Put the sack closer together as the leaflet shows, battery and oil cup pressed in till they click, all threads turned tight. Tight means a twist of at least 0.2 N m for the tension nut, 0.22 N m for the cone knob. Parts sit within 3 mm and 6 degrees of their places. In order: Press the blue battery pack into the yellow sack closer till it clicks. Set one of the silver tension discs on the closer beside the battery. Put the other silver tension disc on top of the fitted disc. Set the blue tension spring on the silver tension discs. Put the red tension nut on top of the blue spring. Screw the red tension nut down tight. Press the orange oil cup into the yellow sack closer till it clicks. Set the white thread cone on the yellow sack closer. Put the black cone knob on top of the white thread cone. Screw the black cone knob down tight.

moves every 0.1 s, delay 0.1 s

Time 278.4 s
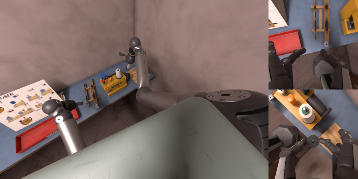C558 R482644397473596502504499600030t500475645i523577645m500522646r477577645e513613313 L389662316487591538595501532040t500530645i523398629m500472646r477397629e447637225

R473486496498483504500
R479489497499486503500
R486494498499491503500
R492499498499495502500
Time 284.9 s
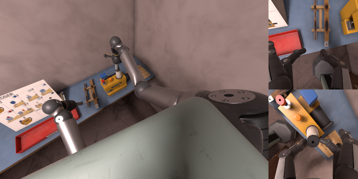C558 R461644395491600503491496600034t500473645i523577645m500524646r477577645e511608317 L389662316487591538595501532040t500530645i523398629m500472646r477397629e447637225

R499497499498455493500t500496500i500514492r500519489
R501498498499460498500t500499500i500518489r500519488
R501499498500457501500i500514491r500513491
R501499499500452501500i500511492r500507494
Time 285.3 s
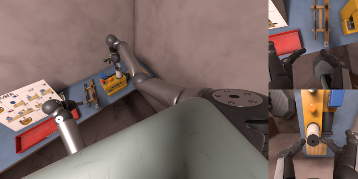C558 R461644395500600499430501572043t500469645i523594636m500529646r477596634e509598325 L389662315487591538595501532040t500530645i523398629m500472646r477397629e448637224

R501498499500450501500r500504496
R501499499500449501500r500503497
R501499499501449500500r500502498
R501498499501450500500i500501499
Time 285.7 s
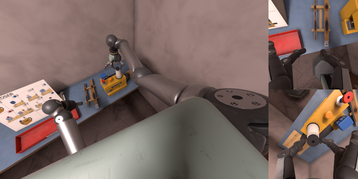C558 R461644395499600499400499502043t500469645i523602630m500529646r477599633e509593329 L389662315487591538595501532040t500530645i523398629m500472646r477397629e448637225

R501498498500449500500
R502498498500449500500
R502499498500449500500r500505496
R502499498499452501500
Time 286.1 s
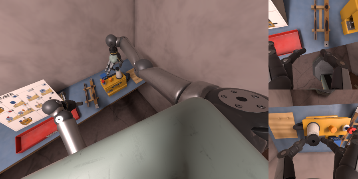C558 R461643395500600499428499431043t500469645i523602629m500529646r477598634e511584335 L389662315487591538595501532040t500530645i523398629m500472646r477397629e448637225

R502498498499461501500r500504496
R501498498500474500500r500503497
R501499497501487500500r500503497
R501499497500496500500r500503498
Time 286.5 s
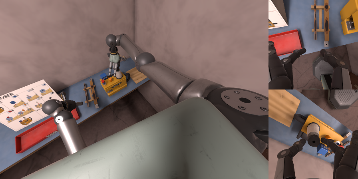C558 R461643395500600498472499404043t500469645i523602629m500529646r477599632e512578338 L389662315487591538595501532040t500530645i523398629m500472646r477397629e447637224

hold
Rr500503497
Rr500502498
Rr500501499
R501498498
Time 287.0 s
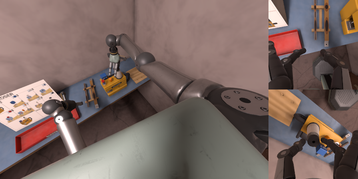C558 R461644395500600498473498404043t500469645i523602629m500529646r477603629e512578338 L389662315487591538595501532040t500530645i523398629m500472646r477397629e447637224

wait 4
R502499497
hold
hold
hold
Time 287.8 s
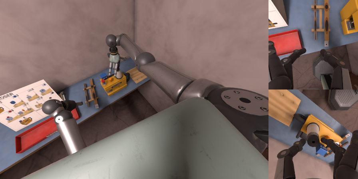C558 R461644395500600498473498404043t500469645i523602629m500529646r477603629e512578338 L389662315487591538595501532040t500530645i523398629m500472646r477397629e447637224

R501498497t500503500m500497500
R501498496500501500500t500505500m500496500
R502498496500503500500m500496500
R502499497500505500500t500505500m500496500
R501499497500513500500t500502500m500496500
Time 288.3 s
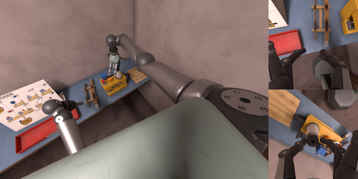C558 R461643394500600498471498404036t500472645i523602629m500526646r477603629e512578338 L389662315487591538595501532040t500530645i523398629m500472646r477397629e448637224

R501499497500525500500t500499500m500496500
R501499497500535500500m500496500
R501498498500542499500m500495500
R501498498500544499500t500503499m500497499
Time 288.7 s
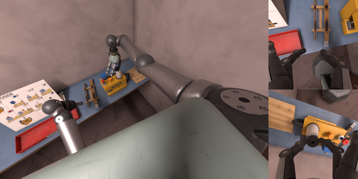C558 R461643394500600498440498420032t500472645i523602629m500522646r477603629e512580337 L389662315487591538595501532040t500530645i523398629m500472646r477397629e447637224

R502499498501545499500t500508498i500496504m500491497r500496504
R502499498501545500500t500512497i500494505m500485494r500494505
R502499498500545500500i500494505m500484494r500494505
R502498498500544499500t500511497i500494505m500483494r500494505
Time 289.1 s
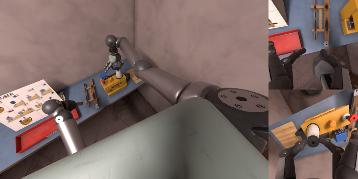C558 R461643394500600499403500477030t500474645i523600632m500522646r477600632e510586333 L389662315487591538595501532040t500530645i523398629m500472646r477397629e448637225

R502498498500545499500i500494505r500494505
R502498499500545500500i500493505r500493505
R503498498500545500500m500484495r500494504
R503498498500544499500
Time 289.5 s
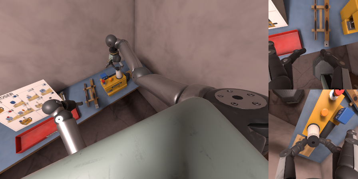C558 R461643394500600498410501543030t500475644i523592638m500522646r477593637e509593328 L389662315487591538595501532040t500530645i523398629m500472646r477397629e448637224

R502499499500544499500t500509497i500496503m500483494r500496503
R502498499501545499500t500508498i500495503r500495503
R503498498501545499500i500496502r500496502
R503499498500544499500i500499500r500500499
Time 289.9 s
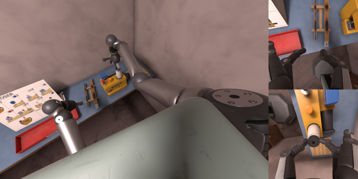C558 R461643394500600498458502591030t500476644i523587641m500523647r477587641e509598324 L389662315487591538595501532040t500530645i523398629m500472646r477397629e448637224

R502498499500544499500i500499501r500499500
R502498499500545499500i500497502r500496502
R503499498500545499500i500497501r500494503
R502498498500545499500i500502499
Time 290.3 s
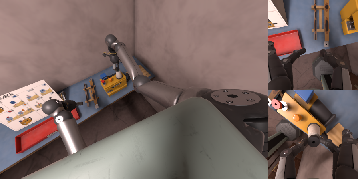C558 R461643394500600498525502597030t500476645i523585642m500524647r477584642e510602322 L389662315487592538595501532040t500530645i523398629m500472646r477397629e448637224

R502498498500545499500i500501499r500496502
R501499498500545500500i500499500r500497501
R501498499500544500500i500500499m500481494
R501498499500545499500i500498501
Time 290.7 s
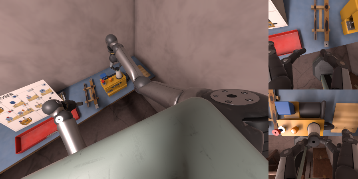C558 R461643394499600498581502559030t500476645i523584643m500524647r477579645e511603321 L389662315487592538595501532040t500530645i523398629m500472646r477397629e448637224

R501498498500544499500i500496502
R500498498500544499500
R500498498500545499500
R500498499500545499500
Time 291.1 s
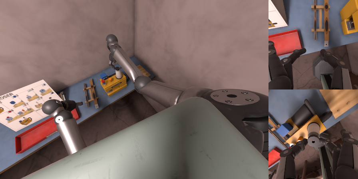C558 R461643395499600498600501495030t500476645i523580644m500523647r477577645e511603322 L389662315487592538595501532040t500530645i523398629m500472646r477397629e448637224

R500498499500545499500
R500498499500545499500
R500498499500544499500
R500498499501539499500
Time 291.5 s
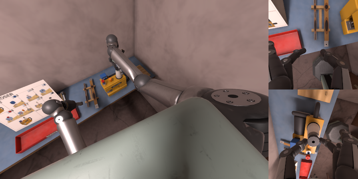C558 R461643395498600498574500432029t500476645i523579645m500523647r477577645e511601324 L389662315487591538595501532040t500530645i523398629m500472646r477397629e447637224

R500498499501530499500
R500498500500518499500
R500498500
hold
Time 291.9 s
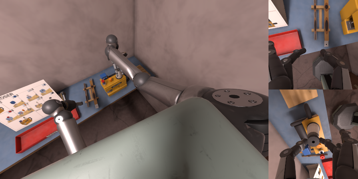C558 R461644395499600499536499407029t500476645i523579645m500523647r477577645e510598325 L389662315487591538595501532040t500530645i523398629m500472646r477397629e447637225

hold
R500499499500500500500
hold
hold
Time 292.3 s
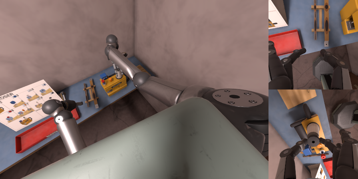C558 R461644395498600498534499406029t500476645i523579645m500523647r477577645e510598326 L389662316487591538595501532040t500530645i523398629m500472646r477397629e447637225

R500499499
Rt500507498i500499500m500486495
R500498499t500503499m500494498
R500497500501496499500t500499500i500501500m500501500
R500498500501484499500i500501500e497496501
R501498500501469500500t500499500
R501498499501456500500m500500499
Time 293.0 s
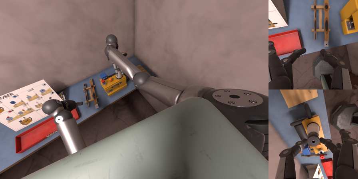C558 R461643395499600499543499410032t500475645i523580645m500525647r477577645e510598325 L389662316487591538595501532040t500530645i523398629m500472646r477397629e447637225

R502499499501448500500t500497500m500502500
R502499500501445501500t500494500i500506496m500505500r500507497
R502499500501445501500i500513492m500505500r500516491
R501500498501444500500i500517489m500503500r500517491
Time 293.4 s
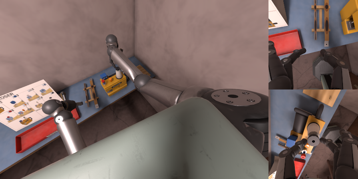C558 R461643395499600499593501463037t500472645i523580644m500527647r477579645e511601324 L389662316487591538595501532040t500530645i523398629m500472646r477397629e448637225

R501500498501444500500i500516490r500515490
R501499499500444501500r500511492
R501499499500444501500i500507495r500507494
R501499498501444500500r500505496
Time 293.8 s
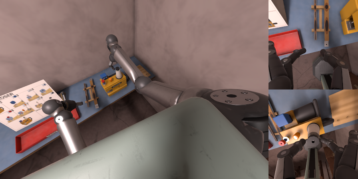C558 R461643395499600499589502546044t500469645i523599633m500530647r477598633e512603322 L389662316487591538595501532040t500530645i523398629m500472646r477397629e448637225

R501499498501444500500i500502498
R501499498500444501500r500503497
R501499499500445501500i500502498r500502498
R501499499501445500500
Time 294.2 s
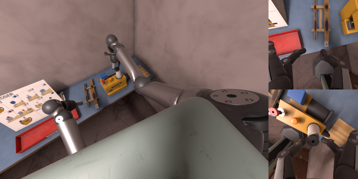C558 R461643395499600498523502597044t500469645i523600631m500530647r477602630e511603322 L389662316487591538595501532040t500530645i523398629m500472646r477397629e448637225

R501499499501444500500i500504496r500502498
R501499499500444500500
R501499498500444500500e497485510
R501499498500444501500
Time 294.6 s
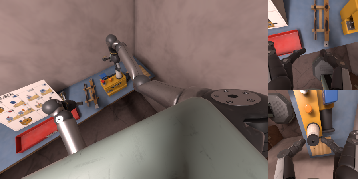C558 R461643395500600498442501582044t500469645i523600631m500530647r477601631e509600323 L389662316487591538595501532040t500530645i523398629m500472646r477397629e448637225

R501499499500444501500
R501499499500445500500
R502499498500446500500
R501498498500457500500
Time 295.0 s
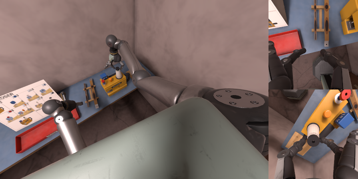C558 R461644395500600498400500510044t500469645i523600631m500530647r477601631e509594327 L389662315487591538595501532040t500530645i523398629m500472646r477397629e448637225

R501498498500472500500
R502499498500485500500
hold
hold
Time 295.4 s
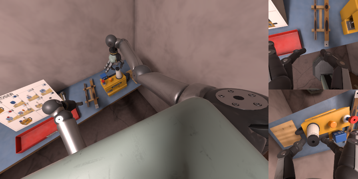C558 R461644395500600498407500462044t500468645i523600631m500530647r477601631e509590330 L389662315487591538595501532040t500530645i523398629m500472646r477397629e448637225

R501498499500500500500
hold
hold
hold
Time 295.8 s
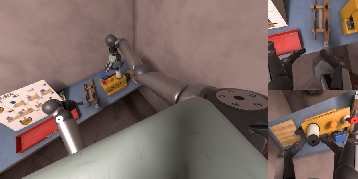C558 R461644395500600498408500462044t500468645i523600631m500530647r477601631e509590331 L389662315487591538595501532040t500530645i523398629m500472646r477397629e448637225

Rt500503500i500502498m500496500r500502498
R500499497500501500500t500505500m500495500
R500499497500503500500m500495500
R500499498500505500500t500505500m500495500
R501499499500512500500t500505500m500495500
R502499498501524500500t500500501m500495500
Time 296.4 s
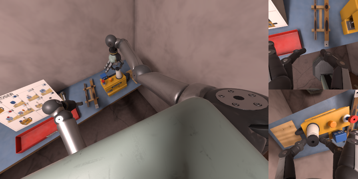C558 R461644395501600498406500466034t500473645i523599632m500525647r477600631e509590330 L389662315487591538595501532040t500530645i523398629m500472646r477397629e448637225

R501499498501534500500t500501500m500497499
R501499498500541500500t500505498i500502499m500490497r500501499
R501499498500544500500t500510497i500498501m500485495r500498502
R501499498500545500500t500512496i500495504m500483494r500494505
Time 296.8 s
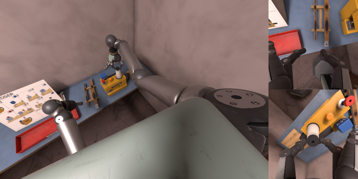C558 R461644395500600498401500513032t500473645i523600632m500523647r477600632e509595327 L389662316487591538595501532040t500530645i523398629m500472646r477397629e448637225

R501498499501544499500i500494505m500482494r500493505
R501498498501544499500i500494505r500493505
R501498498501544500500i500493505r500495504
R501498498500544500500r500493504
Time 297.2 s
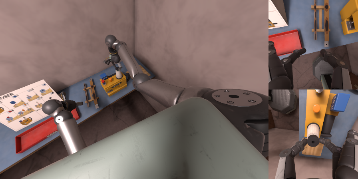C558 R461644394501600499431501572030t500475645i523595636m500522647r477592638e509600324 L389662315487591538595501532040t500530645i523398629m500472646r477397629e448637224

R501498498500544500500
R501498498500545499500i500496502
R501498498500544499500i500496502m500483494r500495503
R501498498500543500500i500496502r500495503
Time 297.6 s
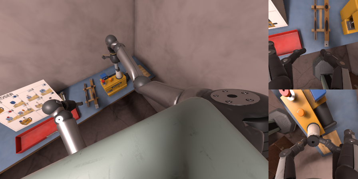C558 R461644394501600498493502600030t500475645i523588640m500523647r477585642e510602322 L389662315487591538595501532040t500530645i523398629m500472646r477397629e448637224

R501498498500543500500i500495503
R501498498500544499500
R501498498500544499500
R501498498500544499500
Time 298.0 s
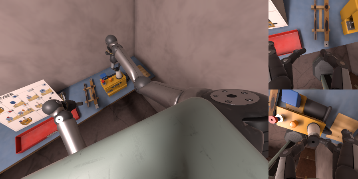C558 R461644395500600498557501582030t500475645i523583643m500523647r477581644e511603322 L389662315487591538595501532040t500530645i523398629m500472646r477397629e448637224

R501498498500544499500
R501498498500544500500
R500498498500544500500
R500497498500544499500
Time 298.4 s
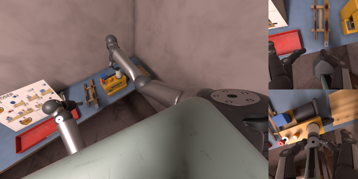C558 R461644395500600498596500528030t500475645i523582644m500523647r477581644e511602323 L389662315487591538595501532040t500530645i523398629m500472646r477397629e448637224

R501497499500544499500
R501498499500544500500
R501497499500544500500
R501497499500544500500
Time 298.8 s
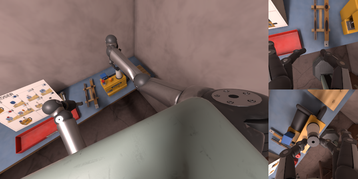C558 R461644395500600498593499462030t500475645i523582644m500523647r477581644e511600325 L389662315487591538595501532040t500530645i523398629m500472646r477397629e448637224

R500498499500544500500
R500497499501542499500
R501497499501535499500
R501497499500524500500
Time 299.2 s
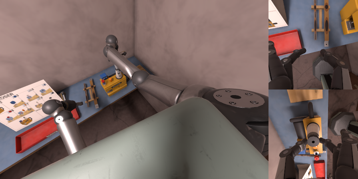C558 R461644395500600499549499413030t500475645i523582644m500523647r477581644e508595326 L389662315487591538595501532040t500530645i523398629m500472646r477397629e447637225

R501497499500512500500
hold
hold
Rt500507498m500487496
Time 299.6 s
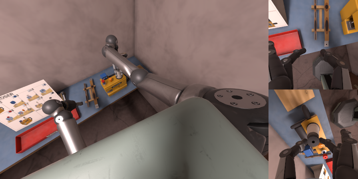C558 R461644395500600499528499404030t500475645i523582644m500523647r477581644e507593327 L389662315487591538595501532040t500530645i523398629m500472646r477397629e448637225

R501497499500496500500t500502499m500496499
R501497499500483501500t500499500m500501500
R501498499500469501500
R502499499500457500500t500498500
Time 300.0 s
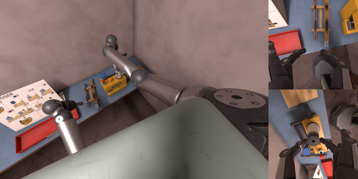C558 R461643395499600499545499411032t500475644i523582644m500525647r477581644e508594327 L389662316487591538595501532040t500530645i523398629m500472646r477397629e448637225

R502500498501449500500t500498500m500500499
R502500499501446501500t500496500m500503500
R502500499500445501500t500495500i500508495m500505499r500508495
R501499498500445501500t500495500i500512493m500504500r500512492
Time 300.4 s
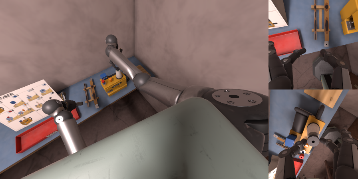C558 R461644395500600499595500468037t500472644i523582644m500526647r477581644e510599325 L389663316487591538595501532040t500530645i523398629m500472646r477397629e448637225

R500499498500445501500t500497500i500512492r500513492
R500499499500445500500i500511492r500513491
R501499498500446500500i500509493r500511492
R501499499500445501500i500510492
